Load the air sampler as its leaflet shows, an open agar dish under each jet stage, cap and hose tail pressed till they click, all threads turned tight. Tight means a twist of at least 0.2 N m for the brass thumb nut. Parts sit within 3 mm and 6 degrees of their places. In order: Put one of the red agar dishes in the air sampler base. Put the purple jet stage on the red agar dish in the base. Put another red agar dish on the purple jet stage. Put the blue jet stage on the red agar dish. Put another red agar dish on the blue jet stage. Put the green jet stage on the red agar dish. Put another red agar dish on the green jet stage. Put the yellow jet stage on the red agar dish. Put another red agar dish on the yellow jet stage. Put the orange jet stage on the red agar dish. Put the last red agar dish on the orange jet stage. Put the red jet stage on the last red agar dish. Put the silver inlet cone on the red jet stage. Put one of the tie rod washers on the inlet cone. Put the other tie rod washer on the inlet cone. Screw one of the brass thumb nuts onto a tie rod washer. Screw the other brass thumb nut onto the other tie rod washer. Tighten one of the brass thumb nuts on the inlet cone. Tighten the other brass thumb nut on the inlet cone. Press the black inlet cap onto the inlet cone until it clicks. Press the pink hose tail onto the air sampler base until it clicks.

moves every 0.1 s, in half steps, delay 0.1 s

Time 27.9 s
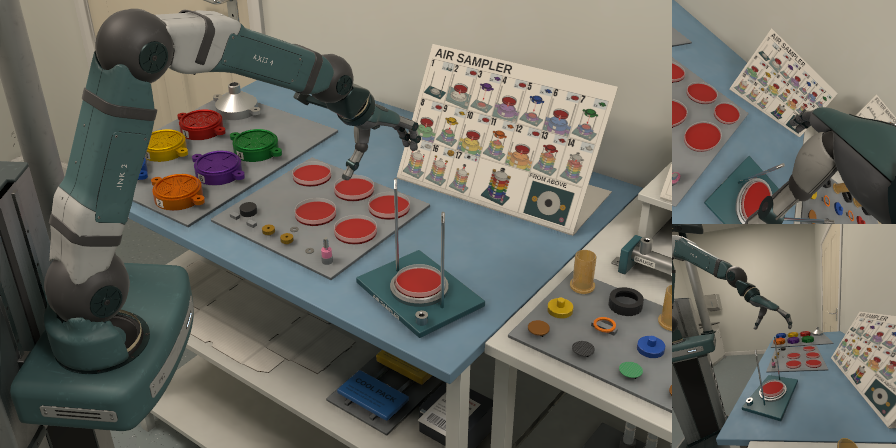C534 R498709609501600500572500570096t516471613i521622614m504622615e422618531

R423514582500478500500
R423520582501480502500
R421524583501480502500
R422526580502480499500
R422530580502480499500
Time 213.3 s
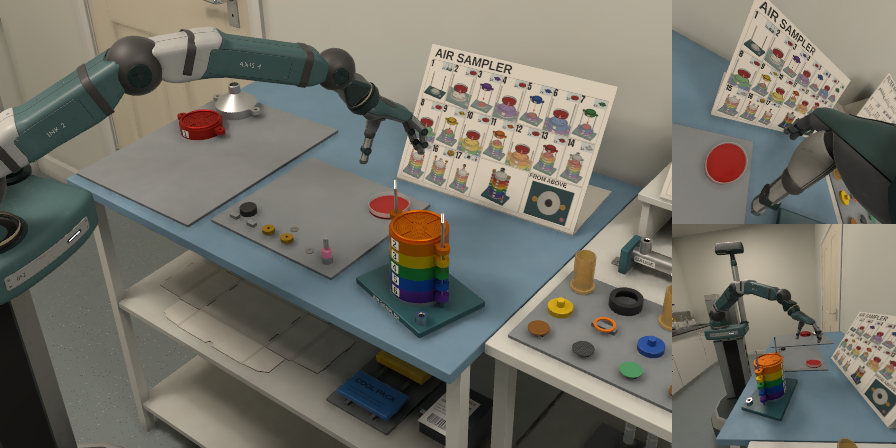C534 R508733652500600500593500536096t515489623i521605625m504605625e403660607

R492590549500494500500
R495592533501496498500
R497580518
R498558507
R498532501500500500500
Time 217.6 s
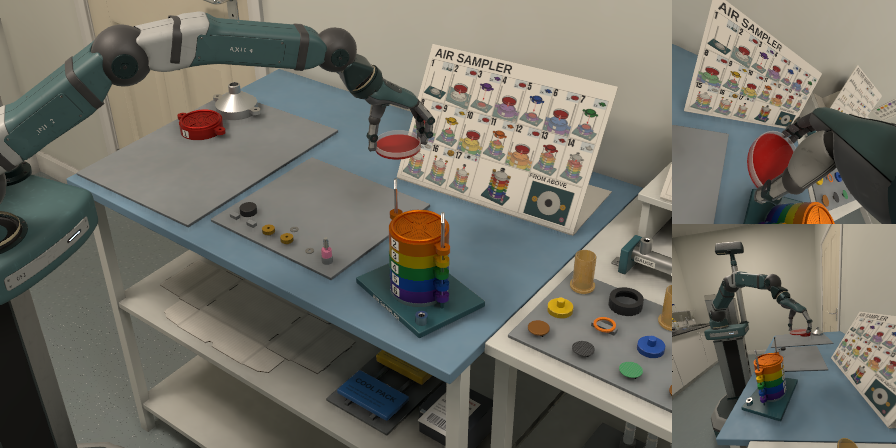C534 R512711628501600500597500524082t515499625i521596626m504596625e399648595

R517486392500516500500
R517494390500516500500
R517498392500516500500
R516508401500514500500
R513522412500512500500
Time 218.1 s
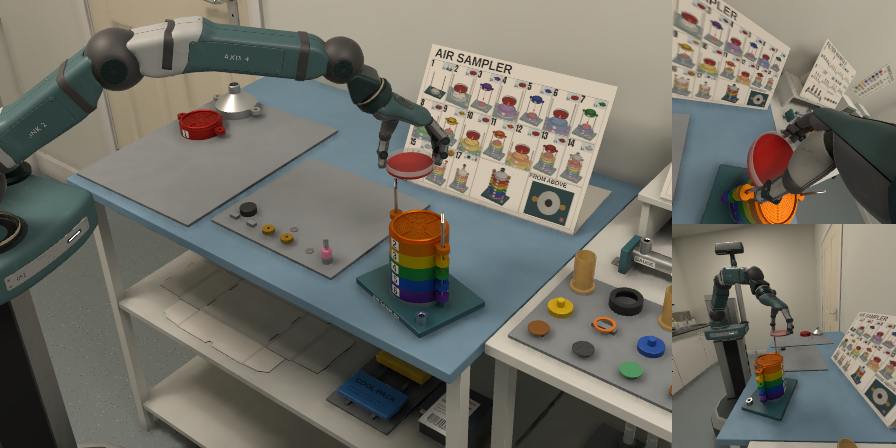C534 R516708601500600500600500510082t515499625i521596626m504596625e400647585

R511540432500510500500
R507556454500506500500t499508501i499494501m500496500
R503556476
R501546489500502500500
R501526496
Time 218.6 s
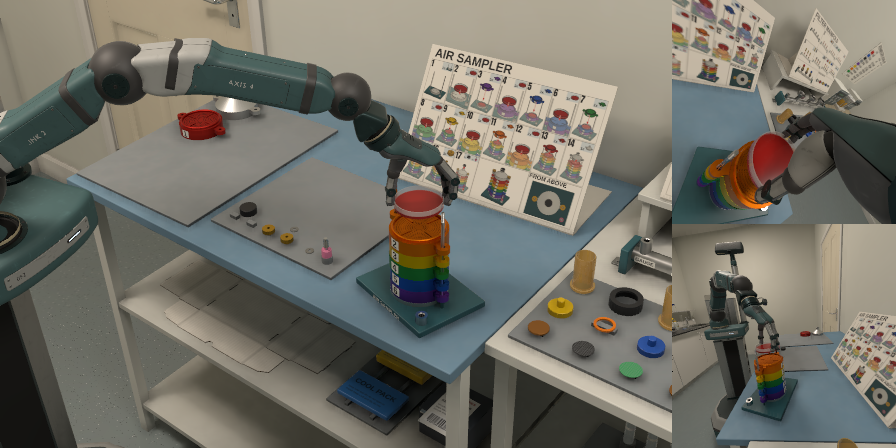C534 R518720588500600500600500503082t515499625i521595626m504595625e403651581

R499508498500500500500
hold
hold
hold
hold
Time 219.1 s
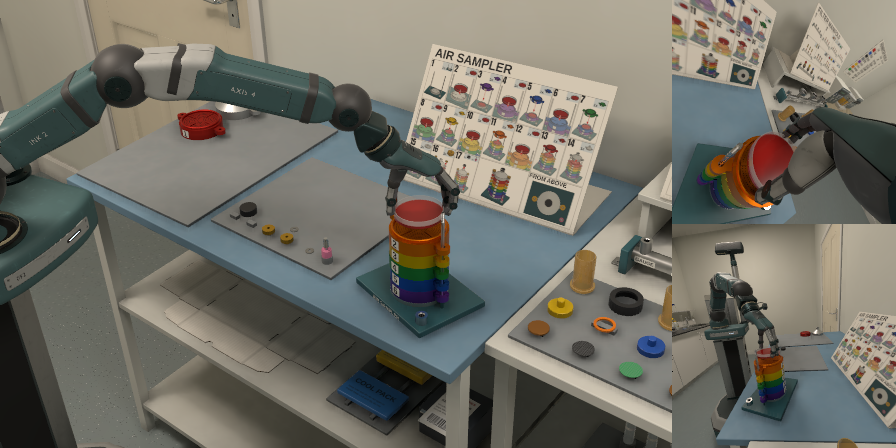C534 R518722588500600500600500503082t514498625i521595626m504595625e403651581

R499512498
R499524498
R499530498
R499526498t501507500i500496500m500498500
R499516498t500502500i500499500m500499500
Rt500499500i500501500m500501500
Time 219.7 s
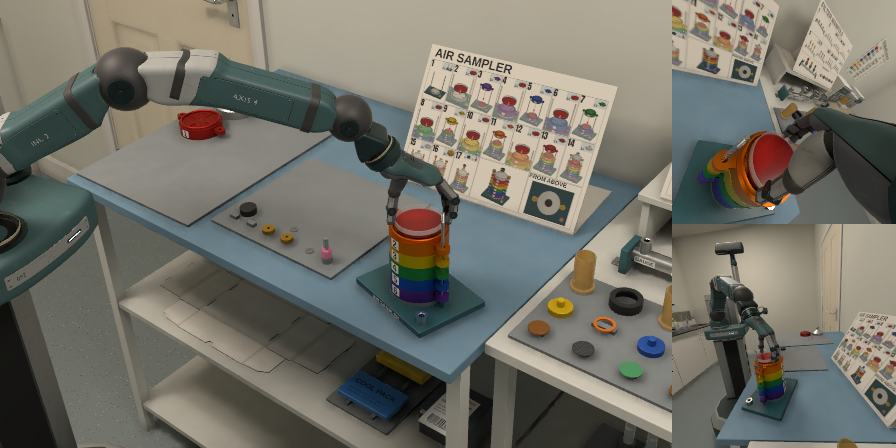C534 R518728587500600500600500503082t515498625i521595626m504595625e404653581

R500500500t500497500i500503500m500503500
Rt500495500i500505500m500506500
Rt500494499i500506500m500508500
Rm500506500
hold
Rt501499500i500501500
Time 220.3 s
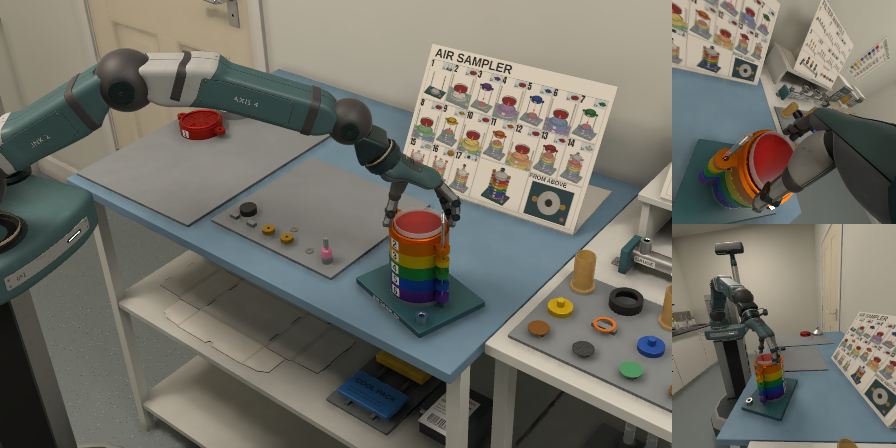C534 R518728587500600500600500503096t514491624i521602626m504604626e404653581

hold
hold
R498476501
R497452503t500496498i500506497m500506498
R488426516498494501500t500487494i500518489m500518490
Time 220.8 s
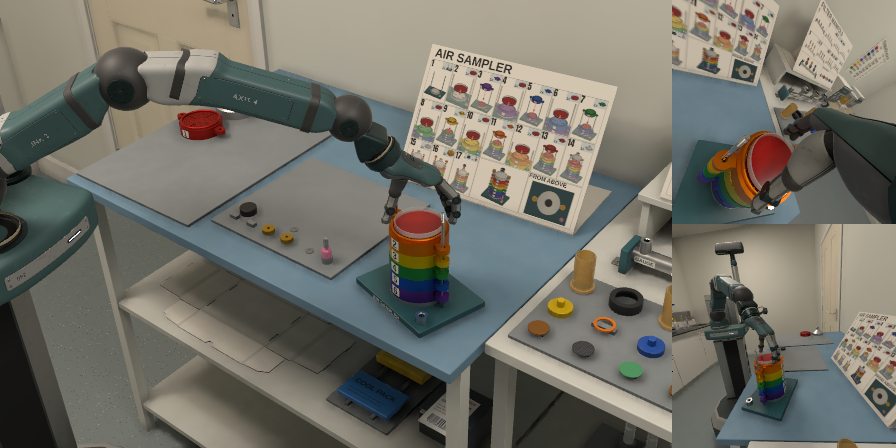C534 R518723588500600500600500503096t515489623i521604625m504605625e403651581

R477416534496488499500t500482490i500518489m500517490
R457430557494482500500t499486492
R442454576491474499500t500492495
R435478589489470499500t498497497
R432492594489468499500t500499499
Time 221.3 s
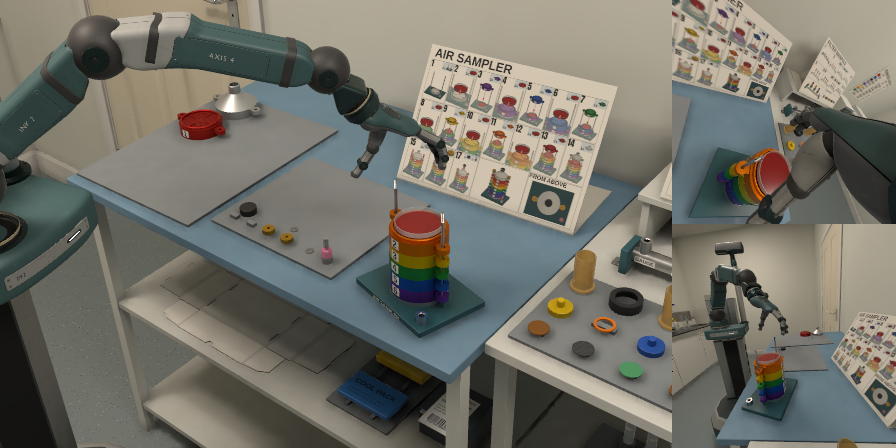C534 R507709603502600493598499521096t515472614i521622614m504622615e392638586

R431502594491470499500t500500499
R431504594491470499500
R431508594493472498500
R431512594496476499500
R430516593498478501500
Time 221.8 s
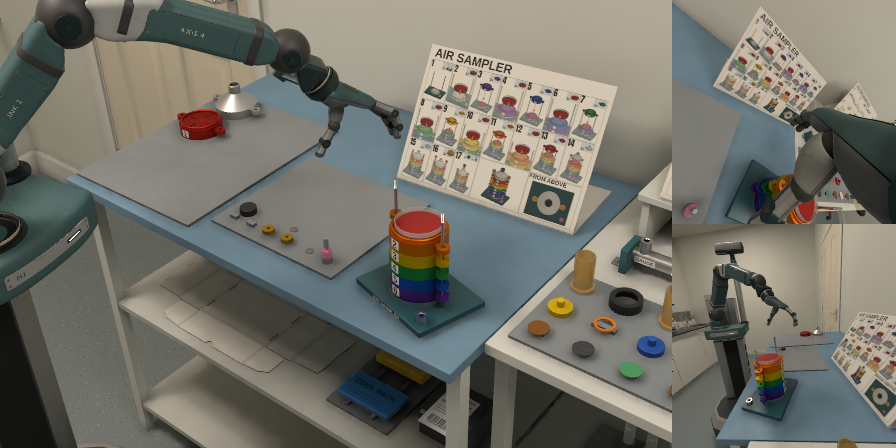C534 R489710626507599487589500546096t514472614i521622614m504622615e381629593

R432518592498480501500
R432522594500480500500
R432522592500482500500
R432522592501482502500
R432520592501480502500
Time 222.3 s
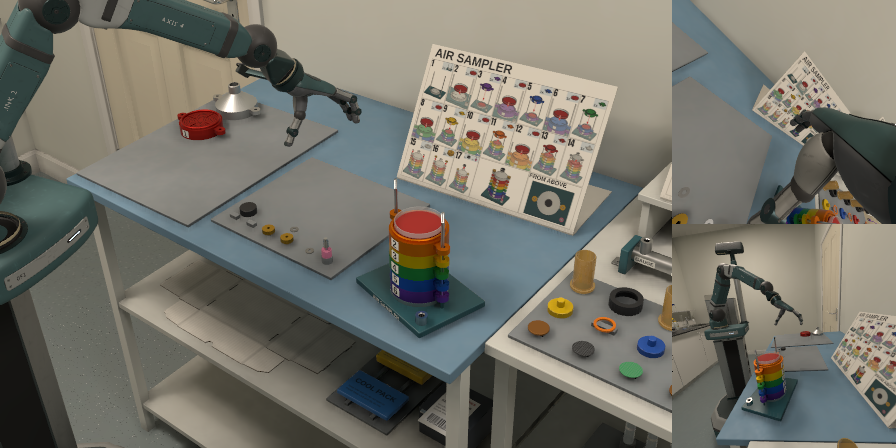C534 R472716650509599488579500561096t514472614i521622614m504622615e374626600

R432520592500480500500
R430520593500480500500
R430522593500480500500
R430522593500480500500
R430522593501480502500
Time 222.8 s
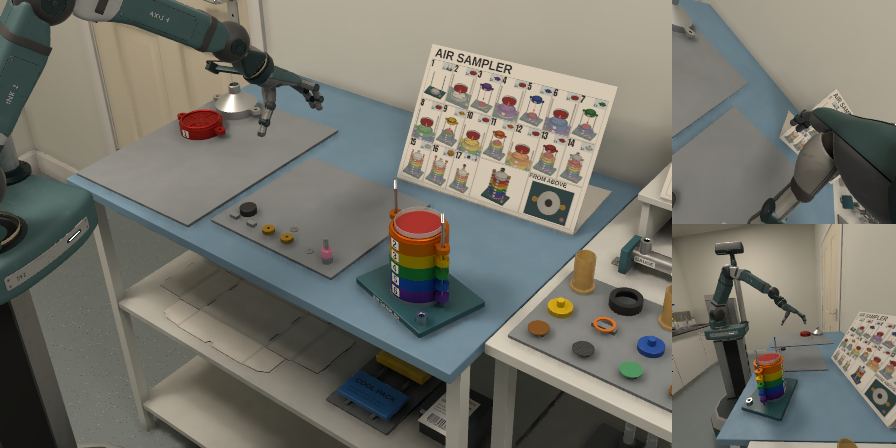C534 R454721673511599489566500575096t514472614i521622614m504622615e370626608

R430522593501480502500
R430522593502480499500
R429522591502480499500
R429520591500480500500
R431522590500480500500
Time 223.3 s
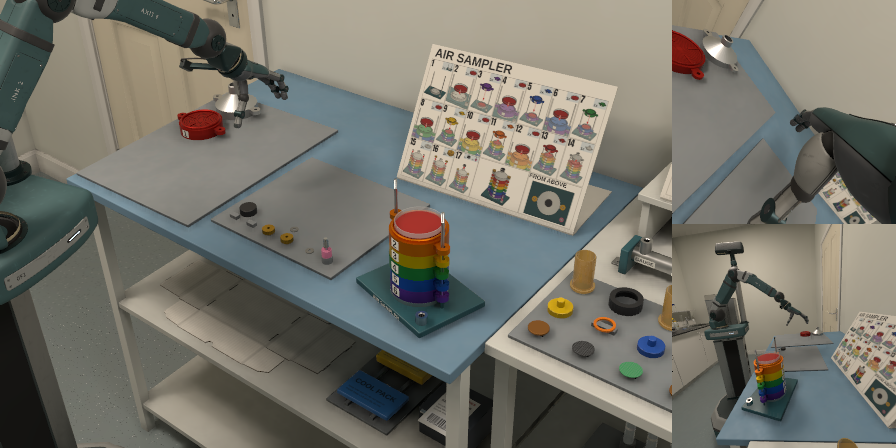C534 R437727696513599492552500586096t514472614i521622614m504622615e367630618

R429522591500482500500
R429522591502482501500
R429520591502482499500
R429520591500482500500
R429522591500482500500
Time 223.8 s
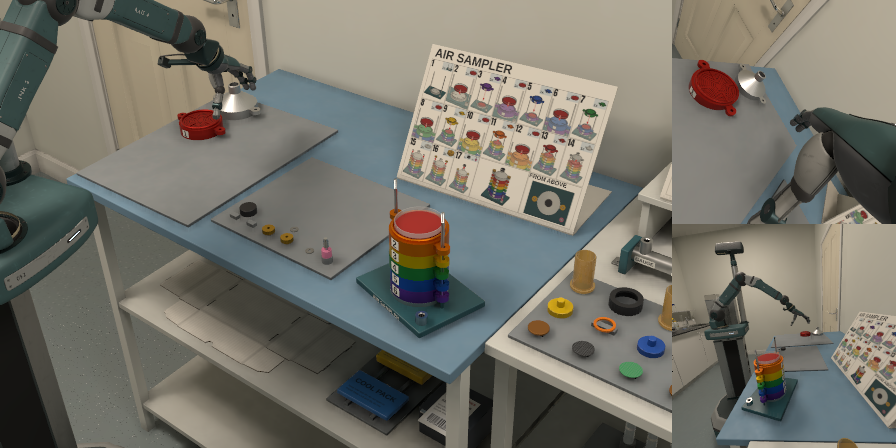C534 R420732720514599494536501593096t514472614i521622614m504622615e364637630

R429522591502484499500
R429522591502484499500
R431522588500484500500
R431528588500484500500
R435538583502486499500
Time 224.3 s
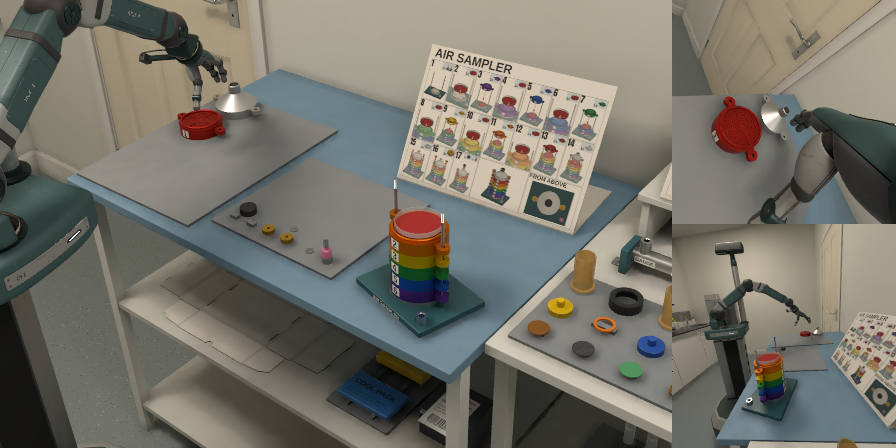C534 R402739743514599496522501598096t514472614i521622614m504622615e359649643

R448560564502490499500
R465576542502494499500
R482572522502496499500
R492554509
R496528501
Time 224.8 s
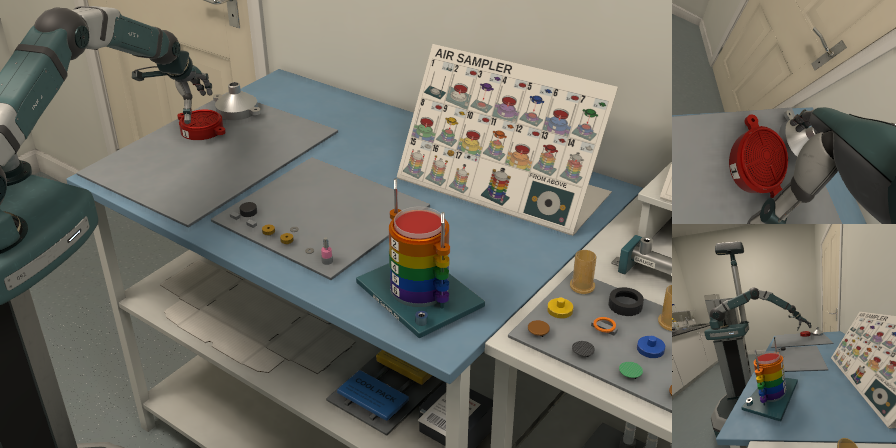C534 R395755754515599497516500599096t514472614i521622614m504622615e358662652

hold
hold
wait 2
R500510500
R502522499
R502530499
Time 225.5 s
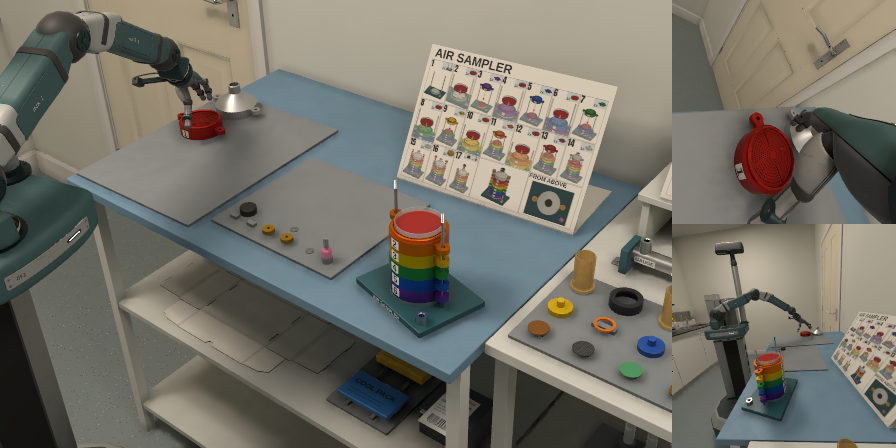C534 R394758754515599498516500599096t514472614i521622614m504622615e358664653

R500530500
R500526500
R500522500
R499514498
hold
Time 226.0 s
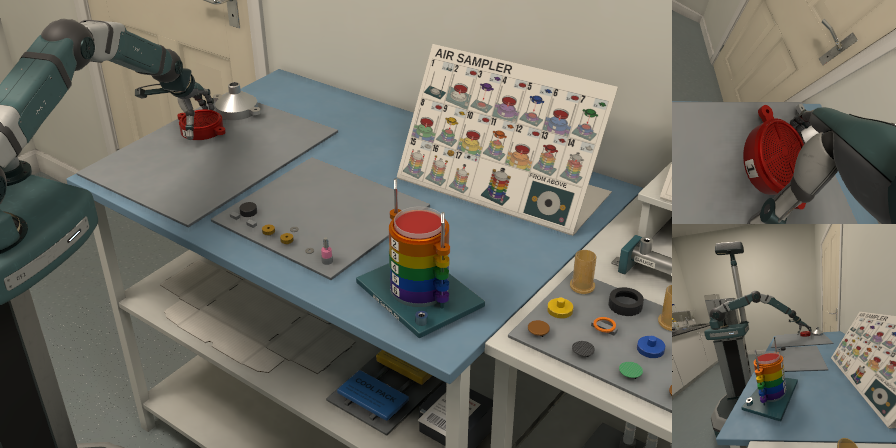C534 R395765754515599498516500599096t514472614i521622614m504622615e359668654

hold
R500500500t501503502i500495504m500495504
Rt501505504
Ri500494504m500495503
Rt501503502i500498501m500494504
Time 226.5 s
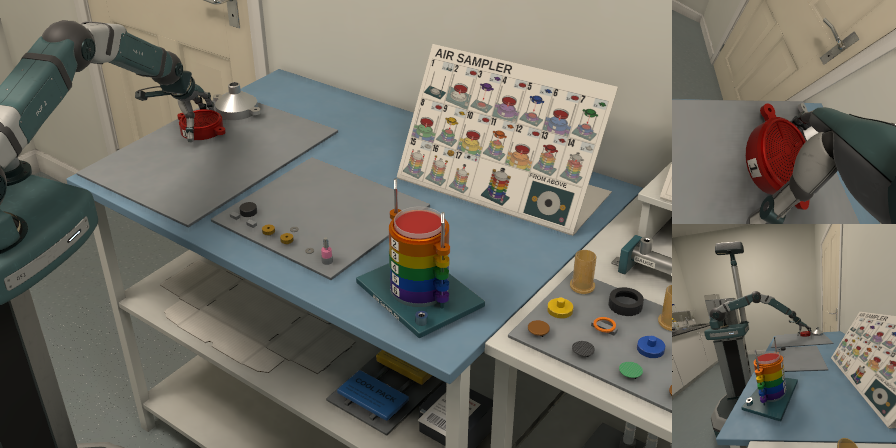C534 R395765754515599498516500599096t515476617i521618617m504617619e359668654

Rm500495503
Rt500502500m500495503
Rt500502501m500499500
Rt500503502
Rt500503502m500501499
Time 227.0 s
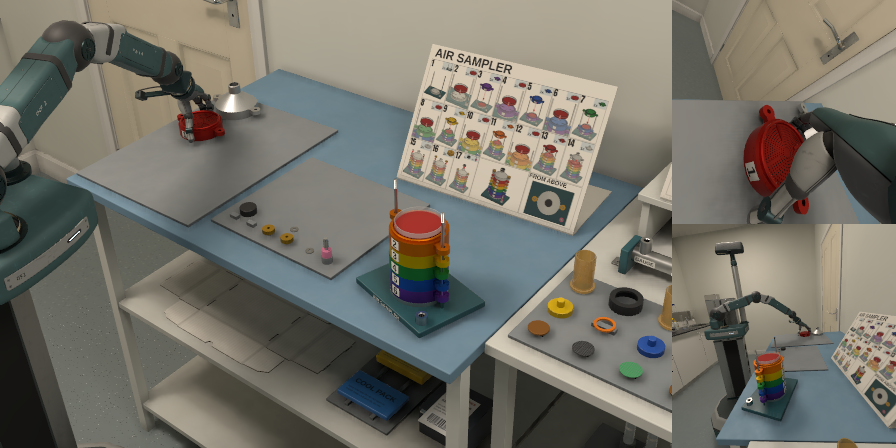C534 R395765754515599498516500599096t515480618i521617617m504613621e359668654

hold
Rt500502501
Rt500505503
hold
Rt500505503
Rt500507502
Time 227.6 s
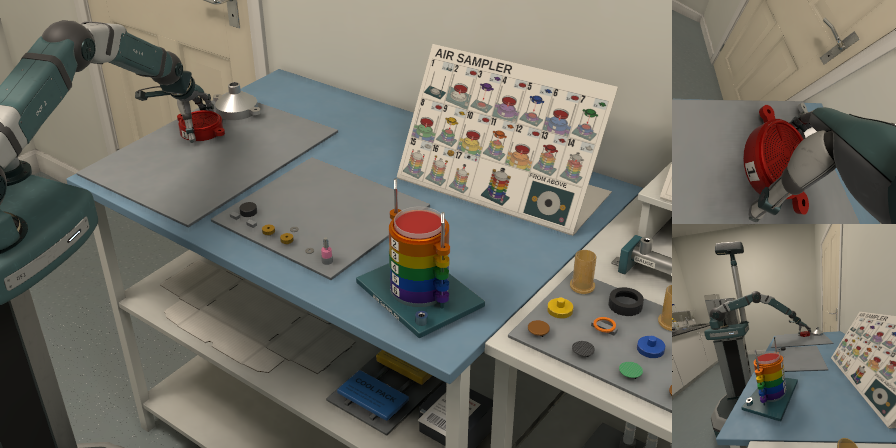C534 R395765754515599498516500599096t515486622i521617617m504614621e359668654

hold
hold
Rt500500501
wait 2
Rt500502501i500497502m500499501
Rt500514503i500489504m500494501
Rt501529503i500481506m500489502
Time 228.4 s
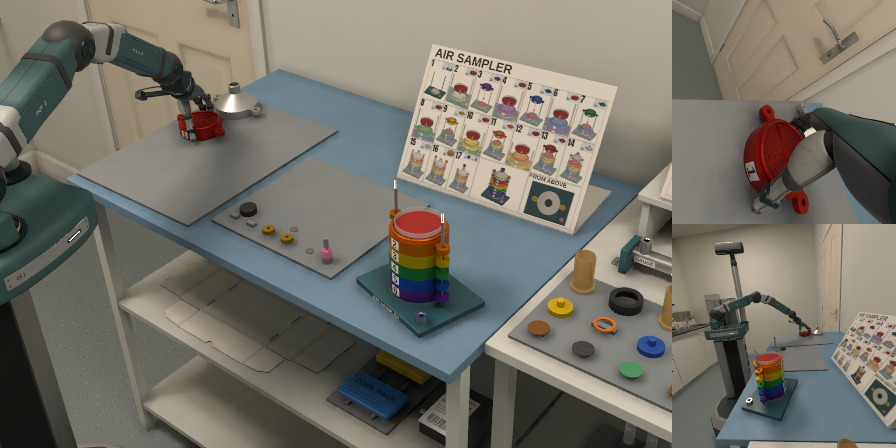C534 R395765754515599498516500599096t515492624i521614619m504613621e359668654

Rt501539502i499477506m500486502
Rt501536501i499479505
Rm501486502
R500498500498500501500
Ri499478505
hold
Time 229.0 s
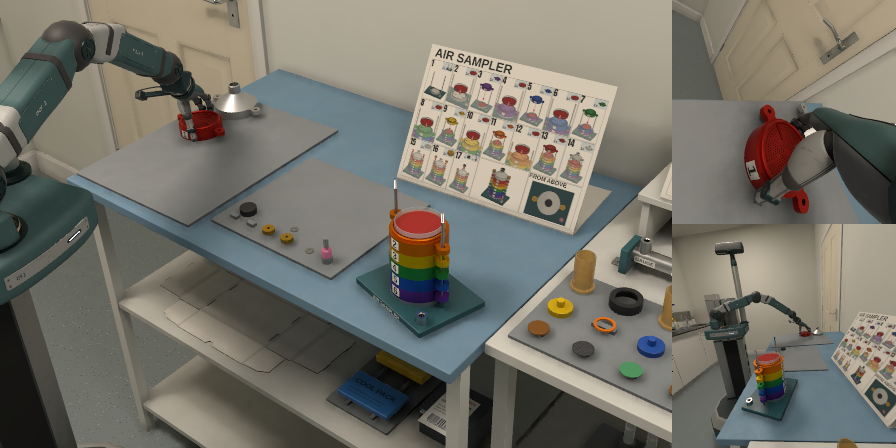C534 R395765754515599497516500599096t515497625i521612619m504612621e359668654

R500496500
R500478500
R500454500
R499424498
R498406494
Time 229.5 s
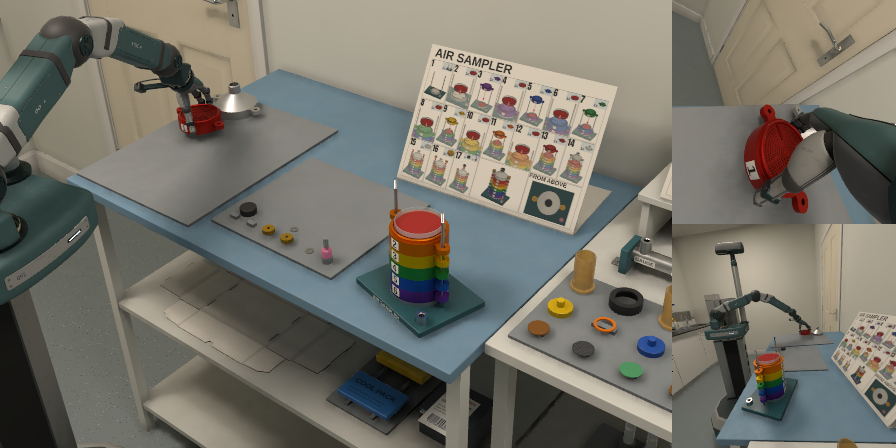C534 R395756754515599497516501599096t515496625i522612619m504612621e358663652

R495400478500502500500
R489404457
R482420434
R477438417500502500500
R476450407
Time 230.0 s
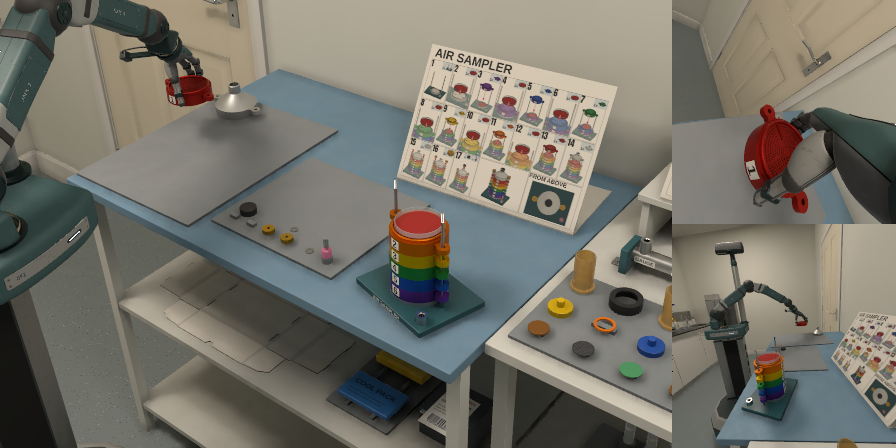C534 R391734741515599498517500598096t515496625i522612619m504612621e354641640

R475452405498502501500
R475452403498502501500
R475454403498502501500
R476454403498502501500
R476454403498502501500
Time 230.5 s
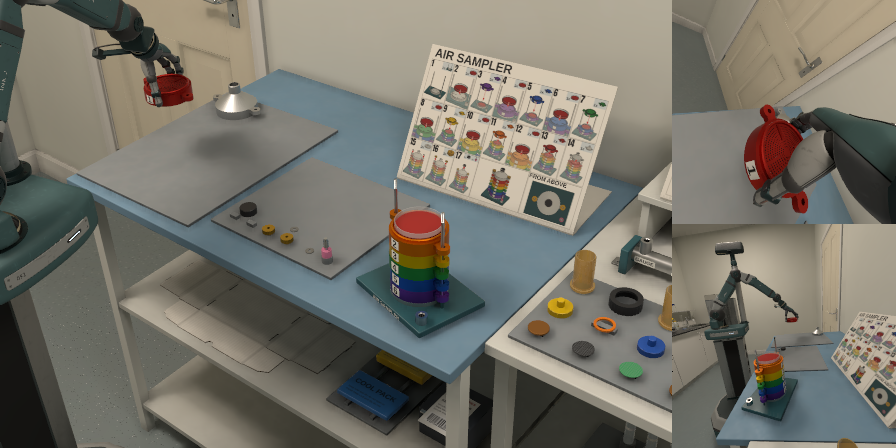C534 R384722716515599497519500598096t515496625i522612619m504612621e347623620

R475454403498504501500
R475454403
R476456407498504501500
R478458413
R483468432t499534500i498479505m501485502
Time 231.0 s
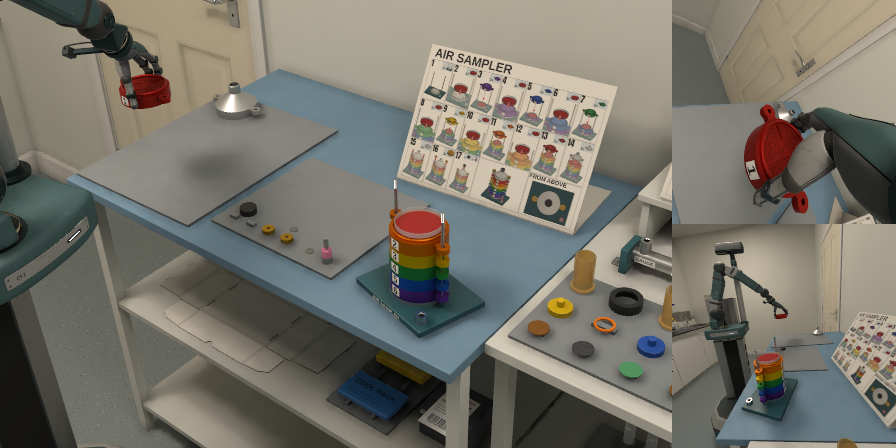C534 R378711692514599497521500598096t515496625i522612619m504612621e338612596

R490478453498502501500
R497488476
R500496492
hold
hold
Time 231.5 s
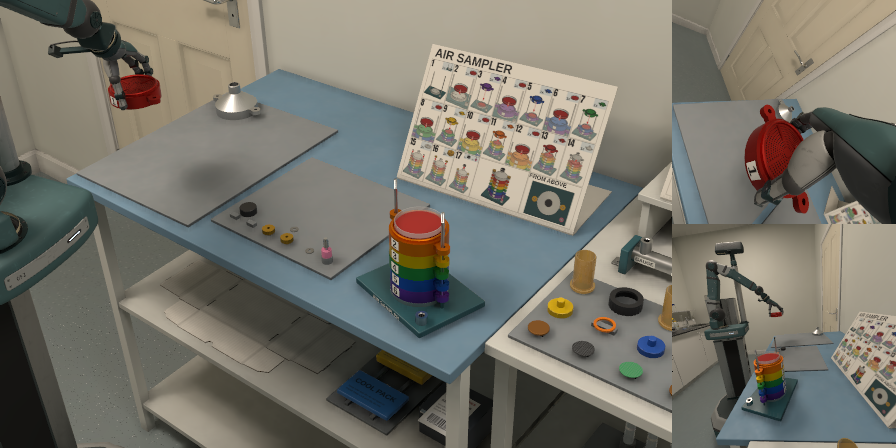C534 R376708686514599496522500597096t514497625i521612619m504612621e335611589

hold
B504500499
B511500497
B519500495
Rt501534501 B527500493
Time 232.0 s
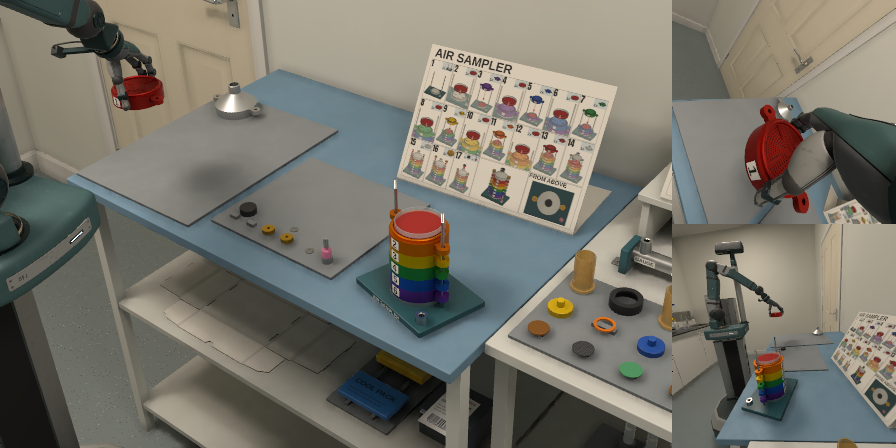C534 R381708684514599496523501597096t514497625i521612619m504612621e339611587

B535500492
B542500490
B548500488
B554499485
B559499484
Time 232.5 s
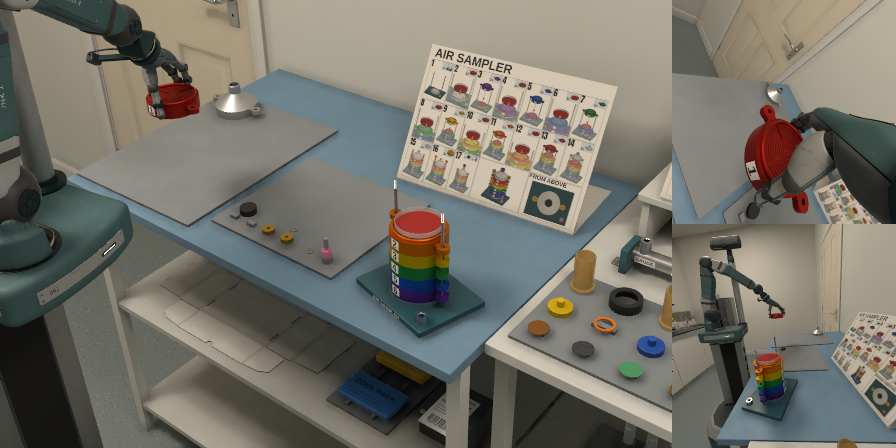C534 R404708670514599495527501596096t514496625i521612619m504612621e358611575

B564499483
B568499483
B571499481
B573499481
B574499480
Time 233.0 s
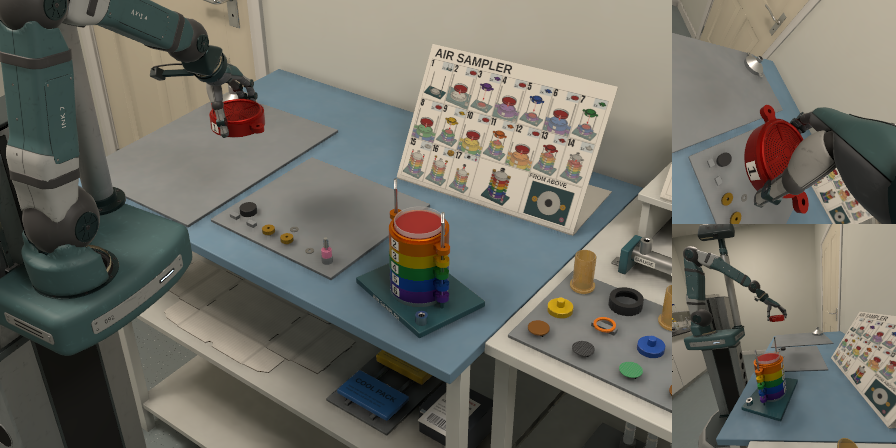C534 R441708646514599494533501594096t514496625i521612619m504612621e389611555

B574499480
B574499480
B572499481
B570499481
Rt502534501i498479505m502484503 B567499482
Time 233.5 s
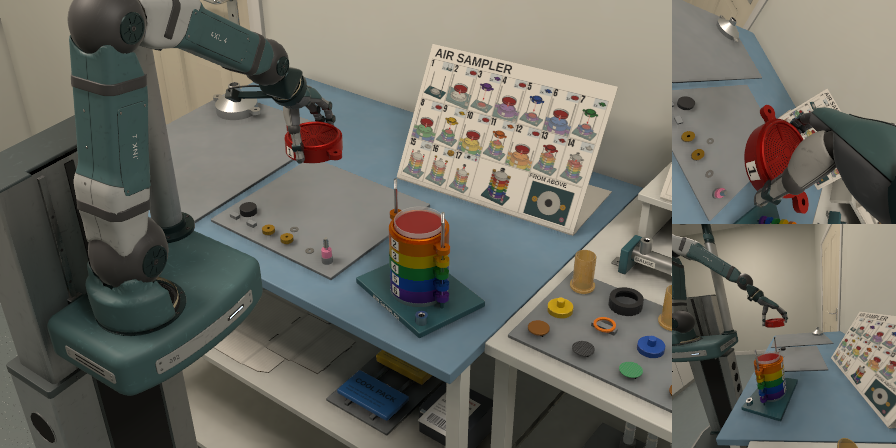C534 R478708619513599494540501592096t514496625i521612619m504612621e419611531

B563499483
B557499485
B552499486
B546499488
B540499490
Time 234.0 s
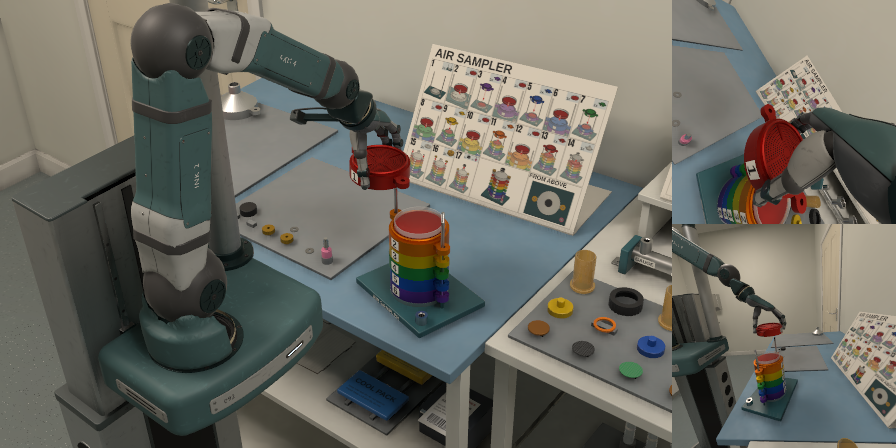C534 R505708595513599493545501589096t516496625i521612619m504612622e442611511

B532499493
B524500495
B516500497
B509500498
hold
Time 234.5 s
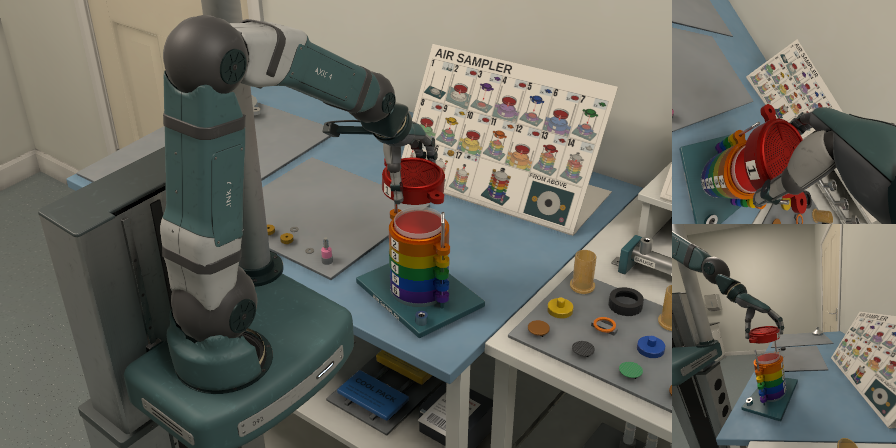C534 R515708586513599493547501588096t516496625i521612619m504612622e451611503

hold
R498500501
R502510499499498498500
R506518498499496496500
R506522500499496496500
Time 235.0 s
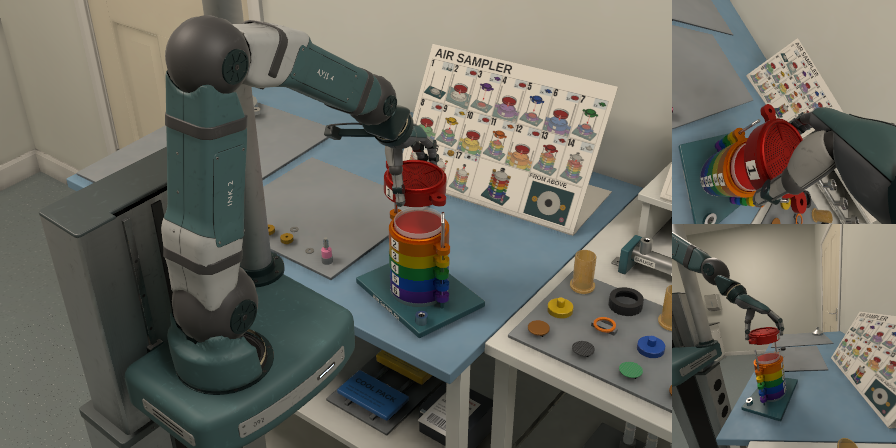C534 R516710586514599492545500589096t516496625i521612619m504612622e451611504

R504522501499496496500
R502520499
R502516499
R500514500
R498514501
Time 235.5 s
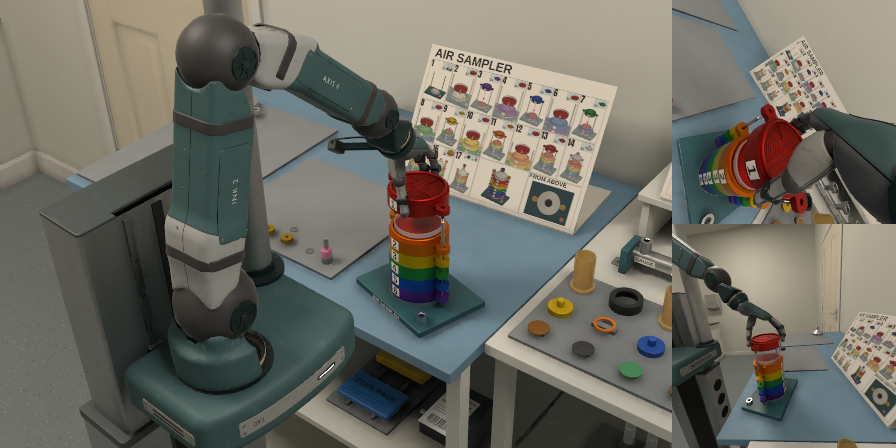C534 R517715586516598492544500590096t516496625i521612619m504612622e454612507

R498514501
R500514500
hold
hold
hold
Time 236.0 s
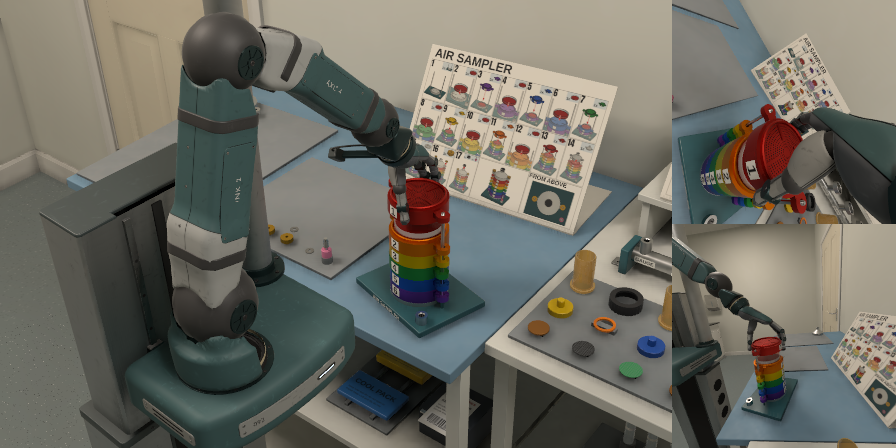C534 R517718586516598492544500590096t516496625i521612619m504612622e455612508

R498508499
R500518500
R500526500
R500530500
R498530499
R500526500
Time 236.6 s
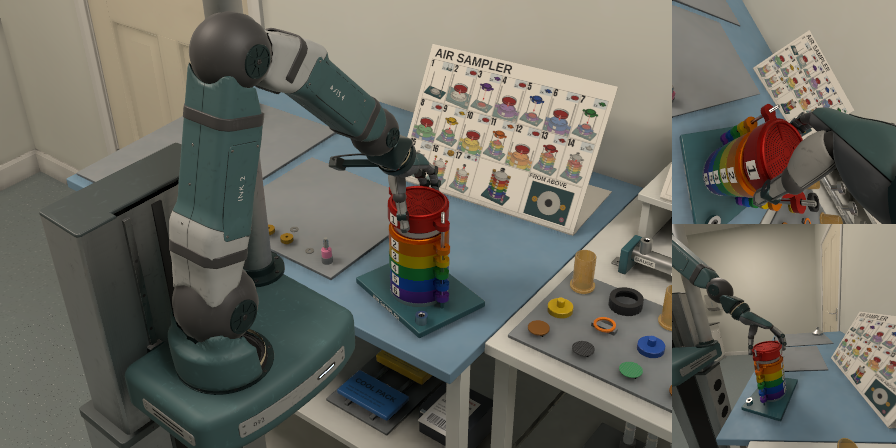C534 R517724586516598492544500590096t516496625i521612619m504611622e458614512

R500520500
R500516500t499534501i498480505
R500508500
hold
hold
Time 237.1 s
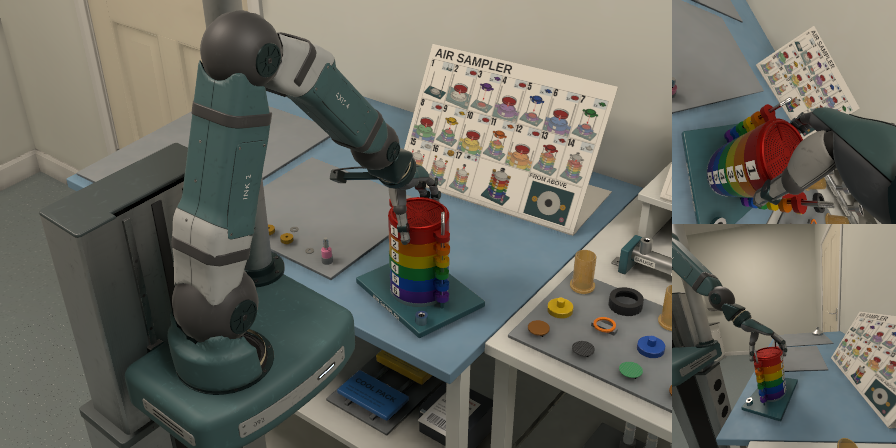C534 R517728586516598492544500590096t515496625i521612619m504612622e459614514

R498502501t500517502i499490503m501492501
Rt501500500i500500501m500499500
Rt500498500i500502499m500502499
Rt500497499i500504497m500504497
Rt500491497i500511491m500510492
Rt502481490i500514489m500510492
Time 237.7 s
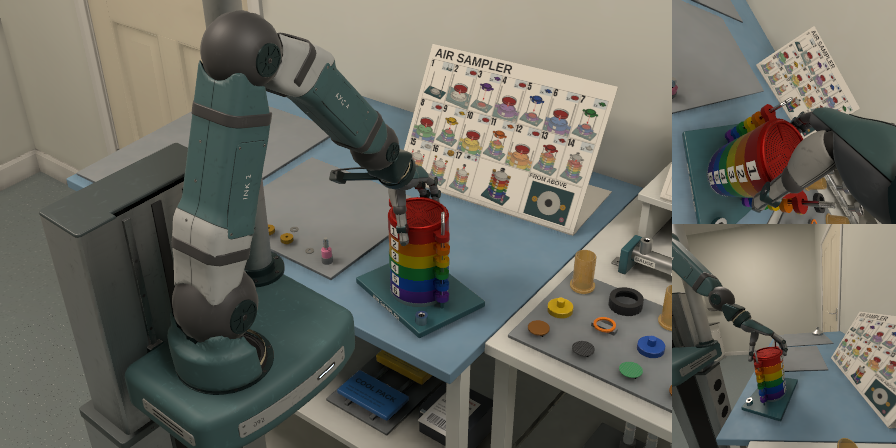C534 R517729586516598492544500590096t515491624i521618616m504617619e460614514

Rt498484492i500508495m500504498
Rt497491495i500499502m500498503
R499488498t499498498i500493506
R500466500t501500500i500492506m500497502
R507440504502504501500t502508505i500490507m500489507
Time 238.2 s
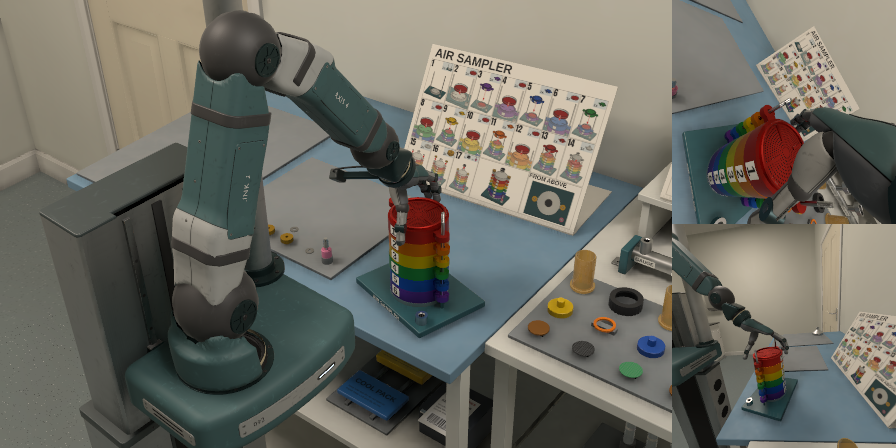C534 R517726586516598492544500590096t514475616i521621615m504619618e458614512

R520418511503508503500t501510506i500488508m500487507
R538418522504516507500t500507504i500488508m500487506
R559436534508524512500t500509504i500487506m500487502
R574464542510530514500t500515504i500486504m500489501
R579486547512532513500t500513503i500488502m500488500
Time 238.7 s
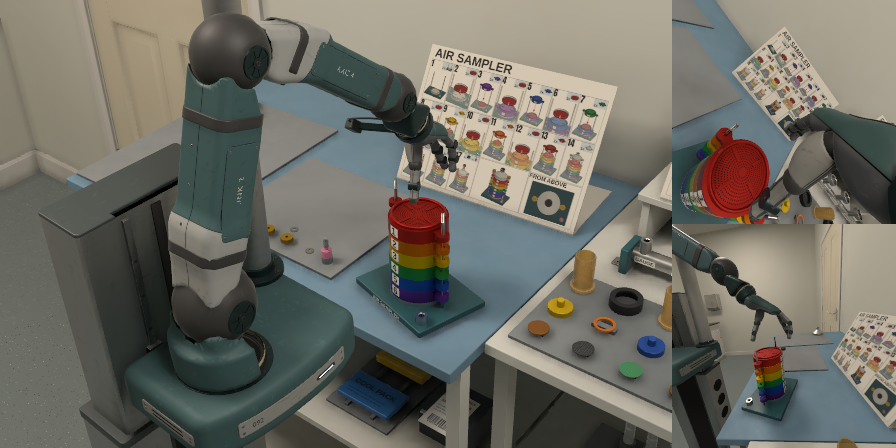C534 R528709593507600496558499581095t515489623i521600626m504600625e459614512

R579496547514532512500t500509501i500493499m500488500
R579500545514532512500t500506500i500496498m500488500
R584500548514532512500t500510500i500494499m500488500
R589500550514530512500t500511500i500489500m500488500
R592500554511524509500t500510500i500488500m500495500
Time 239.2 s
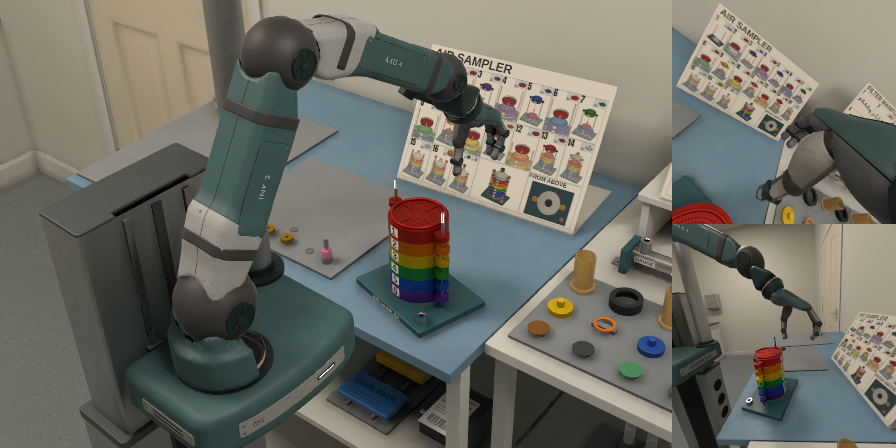C534 R549708606494600508579500561064t515505625i521587626m504581625e474622524

R592502555508518506500t500510500i500489500m500495500
R592502555506514505500t500509500i500495500
R590500554504508501500t500501500
R577500547502504499500t501513498i500489498m500494499
R557500535t500504499i500496499m500498499
